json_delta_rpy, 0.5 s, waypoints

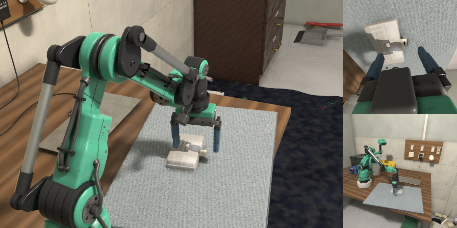R 363 -42 61, 0 0 -100, 16 -99 0, 76. Camera -345 -315 619, 77 36 -54, 40 -92 -4

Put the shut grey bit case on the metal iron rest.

{"arm": {"position": {"x": -16.6, "y": 27.1, "z": -0.9}, "rotation": {"roll": 0.0, "pitch": 0.1, "yaw": 0.0}}}
